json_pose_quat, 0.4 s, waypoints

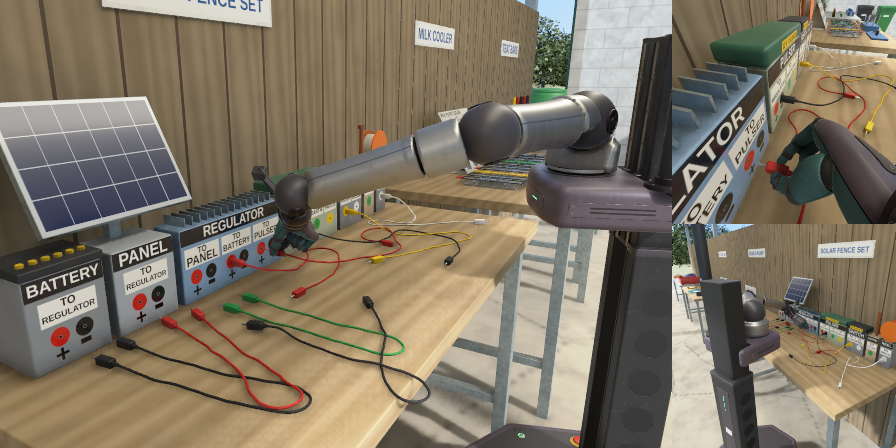R 686 106 56, 53 -21 -82, -35 -94 0, 3, tips 16 34 124, 16 58 125, 7 45 63, -10 43 56, -22 42 51. Base. Camera 356 1156 425, 18 -94 -27, -98 -19 0
{"arm": {"position": [0.686, 0.106, 0.056], "rotation": [0.056, 0.938, -0.171, 0.295], "gripper": 0.003, "thumb": [0.016, 0.034, 0.124], "index": [0.016, 0.058, 0.125], "middle": [0.007, 0.045, 0.063], "ring": [-0.010, 0.043, 0.056], "little": [-0.022, 0.042, 0.051]}, "base": [0.000, 0.000, 0.000]}

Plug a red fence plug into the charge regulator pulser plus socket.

{"arm": {"position": [0.687, 0.104, 0.057], "gripper": 0.000, "thumb": [0.017, 0.041, 0.122], "index": [0.017, 0.051, 0.123], "little": [-0.021, 0.041, 0.051]}}
